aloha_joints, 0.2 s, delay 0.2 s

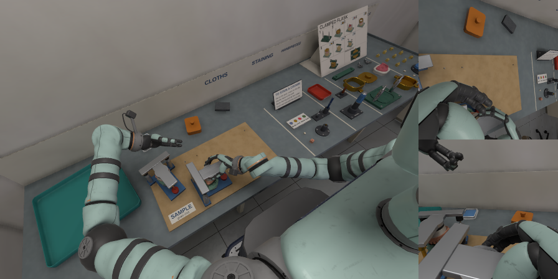R joints 20 11 -52 108 13 -68 112, 390 98 143, 12 73 -68, 99 -16 0, 47, tips 13 10 104, 21 70 105, 5 69 105. L joints 51 50 -38 72 153 -106 95, 471 171 298, -59 -80 -8, -44 24 86, 66, tips 13 0 104, 20 -78 105, 5 -78 105. Torso joints 395. Base. Camera 63 234 827, 54 -25 -80, -50 -86 -8
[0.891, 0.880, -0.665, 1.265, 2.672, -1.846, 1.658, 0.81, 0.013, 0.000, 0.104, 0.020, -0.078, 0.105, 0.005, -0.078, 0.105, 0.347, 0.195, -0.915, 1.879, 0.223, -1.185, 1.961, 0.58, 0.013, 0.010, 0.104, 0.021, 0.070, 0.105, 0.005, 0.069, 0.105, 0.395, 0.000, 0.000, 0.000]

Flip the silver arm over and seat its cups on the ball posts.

[0.891, 0.880, -0.665, 1.267, 2.671, -1.845, 1.658, 0.81, 0.012, 0.001, 0.104, 0.020, -0.078, 0.105, 0.005, -0.078, 0.105, 0.359, 0.156, -0.919, 1.856, 0.239, -1.297, 1.948, 0.40, 0.018, 0.049, 0.091, 0.019, 0.049, 0.101, 0.005, 0.052, 0.101, 0.395, 0.000, 0.000, 0.000]
